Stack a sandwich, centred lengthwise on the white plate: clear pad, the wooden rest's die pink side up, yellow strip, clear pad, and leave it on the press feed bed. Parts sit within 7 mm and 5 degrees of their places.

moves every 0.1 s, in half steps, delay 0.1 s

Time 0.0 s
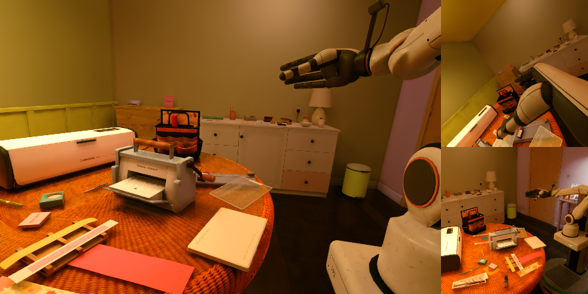C514 R550482426410530531526481595136t521485675i530648677m506649678r482650673l460647646e579450278

hold
Rt500498500i500503499m500501500
Rt500488495i500515492m500508495r500504498l500501499
Rt499477488i500527483m500520487r500509494l499508495
Rt502469480i500531475m500533477r500522485l498519485
Rt500475480m500528476r500530476l496530474
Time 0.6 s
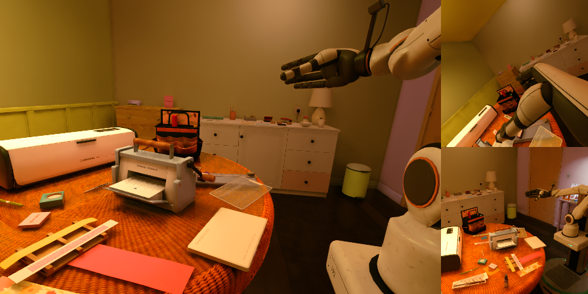C514 R550482426410530531526481595136t521474671i530662671m506657673r482653671l460647646e579450278

Rt499485485m500516483r500522481
Rt499490490i500505493m500505492r500510489
Rt500497496i500502496r500506493l499506493
Rt500500499i500499500m500500501r500502498l500503497
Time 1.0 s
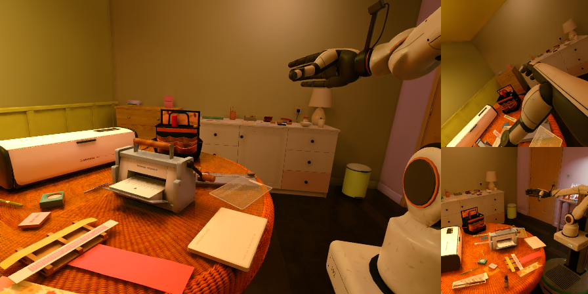C514 R550482426410530531526481595136t521448650i530683650m505684649r482681648l457675622e579450278

R498502499t500506504i500490510m500494507r500494507l503492508
R498504499t500510509i500488512m500488512r500489512l503489512
R498504499t500512511i500487512m500487512r500488512l503488512
Rt500511509i500487511m500487511r500488511l500493507
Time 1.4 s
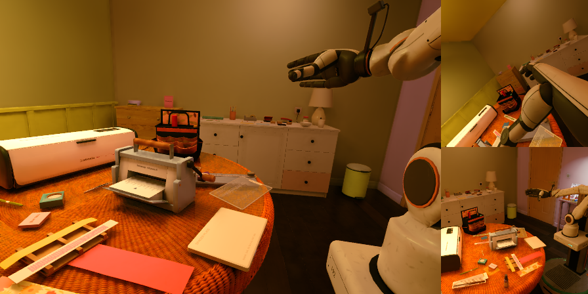C514 R550482426410530531526481595136t521452653i530676657m505679655r482678652l460667630e579450278

Rt500511507i500488510m500488510r500487510l500493506
Rt500510506i500488508m500488509r500488508l499495504
Ri500494504m500495504r500494504
Rt500504503i500496503m500495504r500497502 B498501500
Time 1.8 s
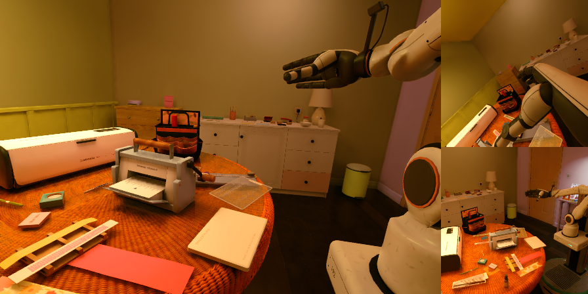C514 R550482426410529531526481595136t521465663i530663668m506665668r482664664l460658638e579450278

Rt500505503i500499501 B491507500
Rt500505503i500496502m500497502 B479516500
Rt500498498i500499500 B467525500
Rt500502501 B459531500
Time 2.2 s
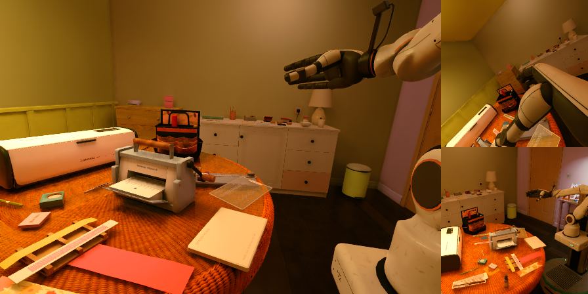C514 R551483424410530531526481595136t521472669i530658672m506659673r482659667l460655640e582450274

R503498497 B456533500
Ri500501500 B460530500
B468524500
B480515500
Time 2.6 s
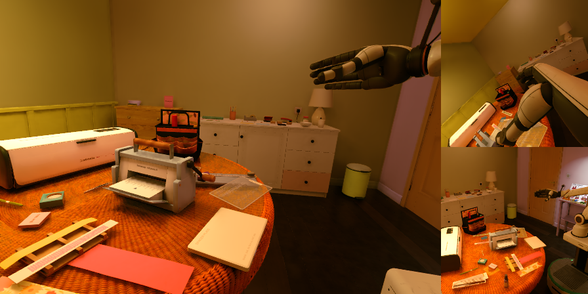C514 R566482408410529531526481595136t521475670i530657672m506658673r482659667l460655640e597450258

hold
hold
hold
hold
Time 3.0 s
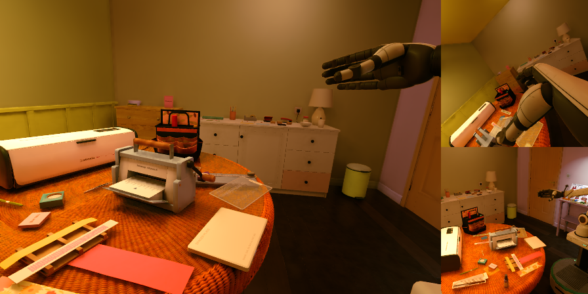C514 R572482401410530531526481595136t521475670i530658672m506658673r482659667l460655640e602450253

hold
hold
hold
hold
R496502501501498498500
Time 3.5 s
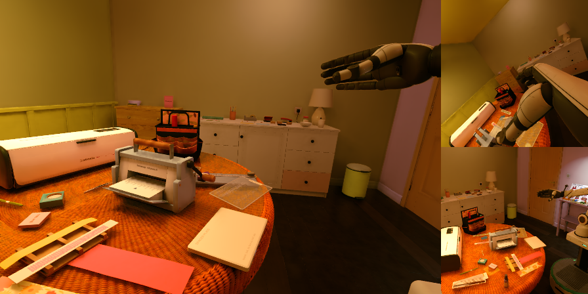C514 R572482401410529531526481595136t521475670i530658672m506658673r482659667l460655640e601450253

R487504502499496496500
R478508504496492491500
R470512504496488484500
R462518504497482480500
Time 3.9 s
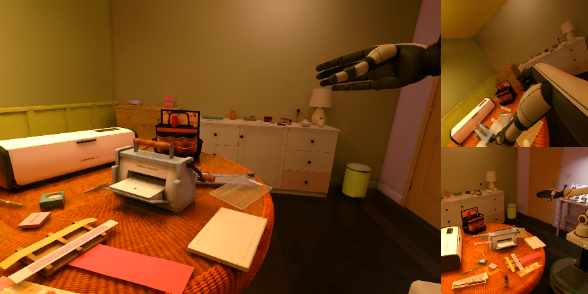C514 R569484402410535526521481596136t521475670i530658672m506658673r482659667l460655640e603449255

R455524504496480476500
R450526507496478472500
R445530505497474468500
R445534505499472466500
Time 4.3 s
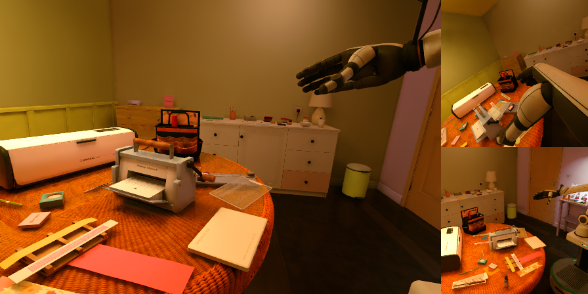C514 R559490402415552511501482598136t521475670i530658672m506658673r482659667l460655640e608445262

R442536506500470463500
R441538508503468461500
R443540509505468460500
R445540511510468459500
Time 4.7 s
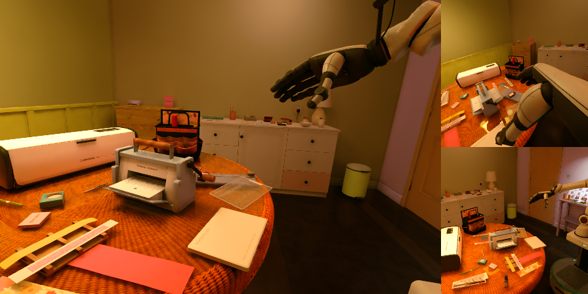C514 R549499402430571495477485596136t521475670i530658672m506658673r482659667l460655640e613441275

R444538515512468460500
R443538517514470460500
R444534519517470463500
R444528519518472466500
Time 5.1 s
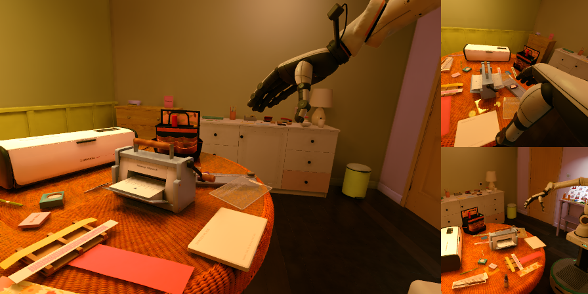C514 R537510406462591486448491585136t521475670i530658672m506658673r482659667l460655640e613438290

R446524520520474468500
R449520519518476472500
R451516519519476476500
R453514518518480480500
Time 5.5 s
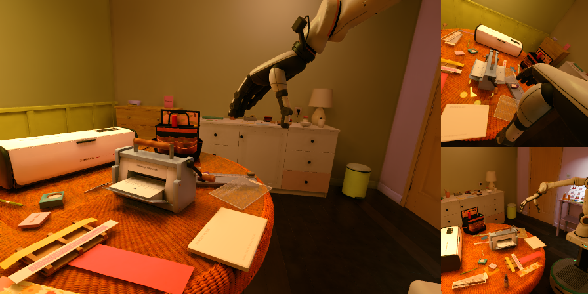C514 R527515411487599493430496571136t521475670i530658672m506658673r482659667l460655640e609438303

R459510513515484484500
R466506509512486487500
R475504507511490491500
R484502504507494496500
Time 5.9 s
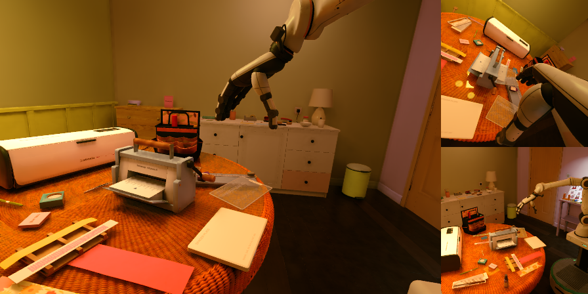C514 R519518415500600503421498562136t521475670i530658672m506658673r482659667l460655640e604439310

hold
R500498500502500501500
hold
hold
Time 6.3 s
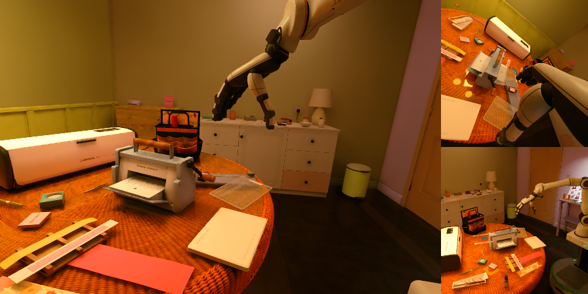C514 R518518415502600505420498561136t521475670i530658672m506658673r482659667l460655640e602439311

R501498498
hold
hold
R501496498
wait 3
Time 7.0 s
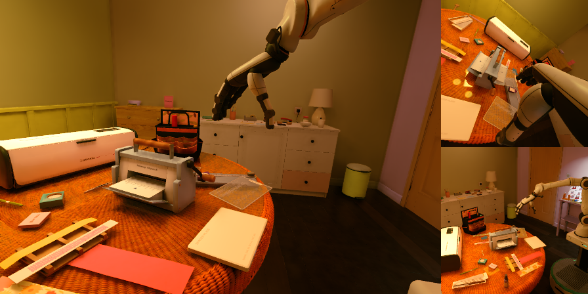C514 R518518415501600505421498561136t521475670i530658672m506658673r482659667l460655640e603439311

R501502498
R501512498e500514500
R501526498e500528500
R502538499e499538502
R502548499e499540502
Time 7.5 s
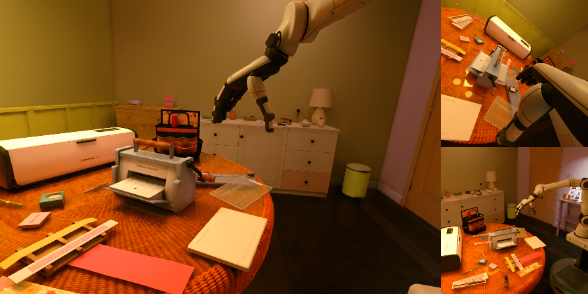C514 R518520415501600505421498561136t521475670i530658672m506658673r482659667l460655640e602442311

R501548498e499542502
R500542500e499542502
R500538500e500542500
R502540499e500542500
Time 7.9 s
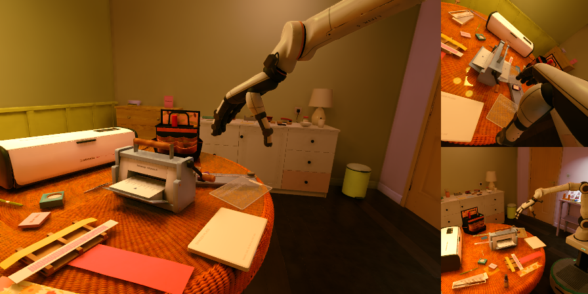C514 R518530415501600505421498561136t521475670i530658672m506658673r482659667l460655640e602451311

R501542498e500542500
R501540498e500542500
R501538498e500542500
R502538499e500542500
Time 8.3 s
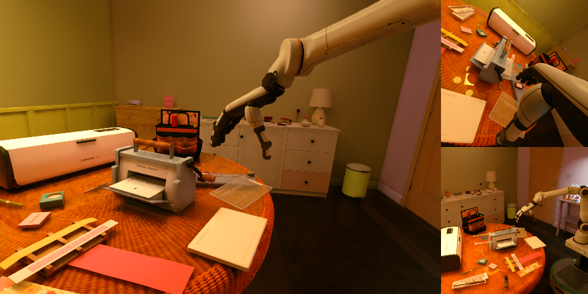C514 R518540415501600505421498561136t521475670i530658672m506658673r482659667l460655640e602460311

R502540501e499542502
R500538500e499542502
R501526498e500540500
R501512498e501524498
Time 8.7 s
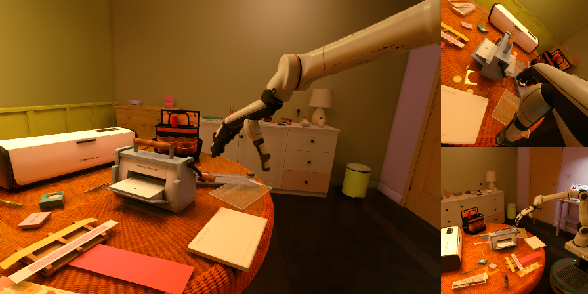C514 R518549415501600505421498561136t521475670i530658672m506658673r482659667l460655640e602469311

hold
hold
hold
hold
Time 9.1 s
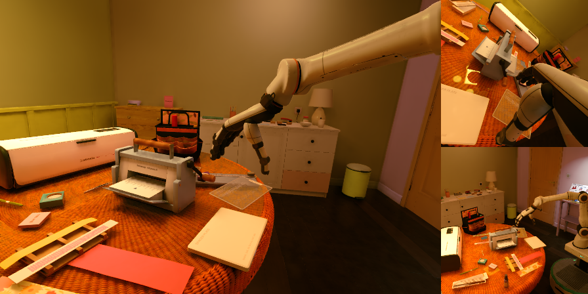C514 R518551415501600505421498561136t521475670i530658672m506658673r482659667l460655640e603472311

R501506504
R499516512
R498530522
R495540532498500499500
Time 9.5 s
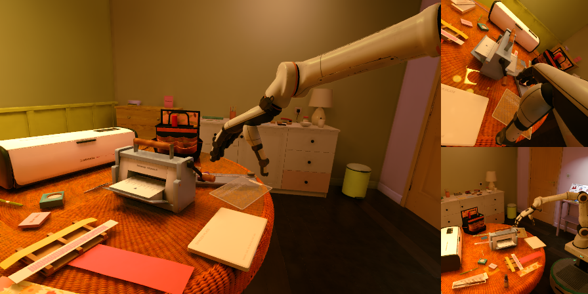C514 R518553417501600505420498561136t521475670i530658672m506658673r482659667l460655640e602473312

R495552540
R494560544
R494564542500502500500
R496562534
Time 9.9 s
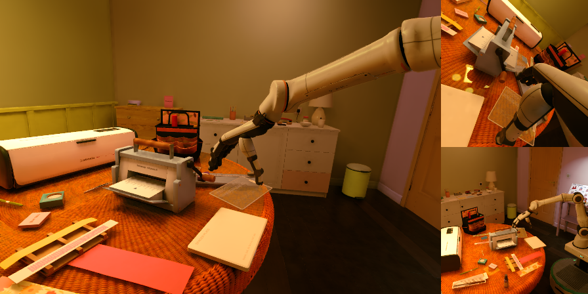C514 R516565426502600503420500561136t521475670i530658672m506658673r482659667l460655640e597475321

R497554524
R498544514
R499528504
R502518501
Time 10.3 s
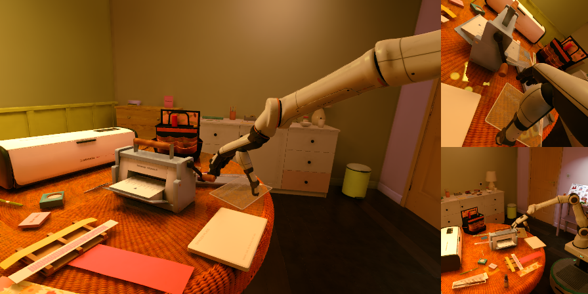C514 R516576431502600503421500561136t521475670i530658672m506658673r482659667l460655640e593478328

R501508498
R501502498
hold
hold
R501502498
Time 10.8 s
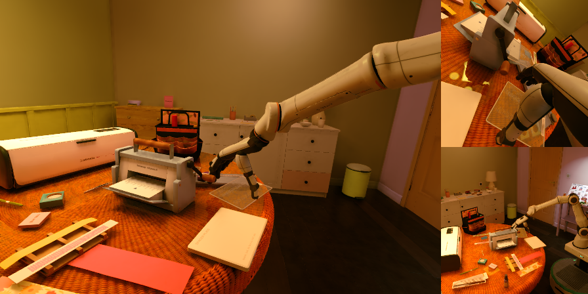C514 R516578431502600504421499561136t521475670i530658672m506658673r482659667l460655640e593479329

R501508498
R501514498
R501518498
R501522498
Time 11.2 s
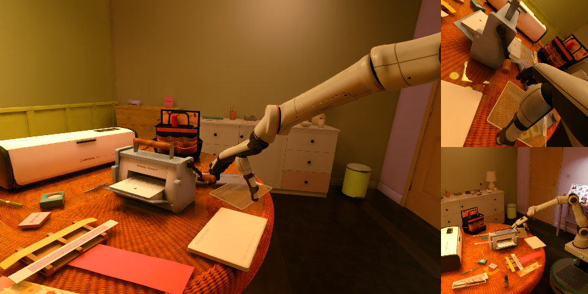C514 R516581431502600504421499561136t521475670i530658672m506658673r482659667l460655640e592479329

R501524498
R501518498
R501510496
hold
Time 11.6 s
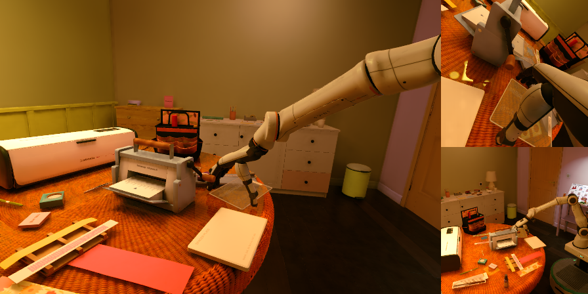C514 R515585431502600504421499561136t521475670i530658672m506658673r482659667l460655640e591480331

R501498498
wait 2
R500500500
R500502500
R502504499
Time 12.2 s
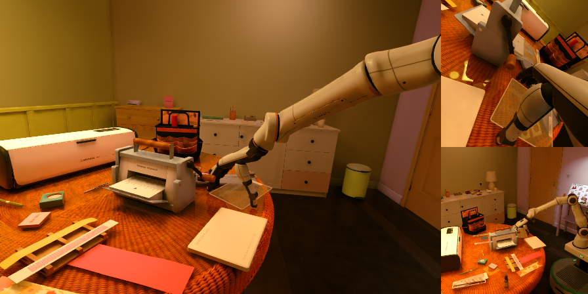C514 R515586431502600504421499561136t521475670i530658672m506658673r482659667l460655640e591480331

R502506499
R501498498
hold
hold
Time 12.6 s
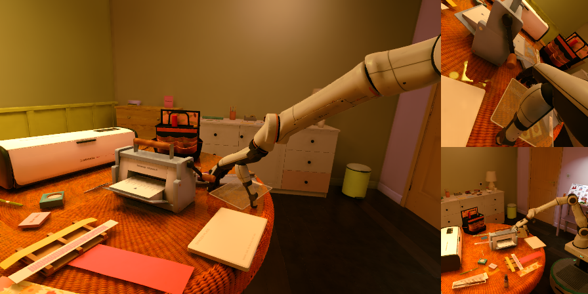C514 R515586431502600504421499561136t521475670i530658672m506658673r482659667l460655640e591480331

hold
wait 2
R501492498
R501486498t500502502i500497502m500497502r500498502l500497502
Rt500508505i500491505m500492505r500492505l500492505
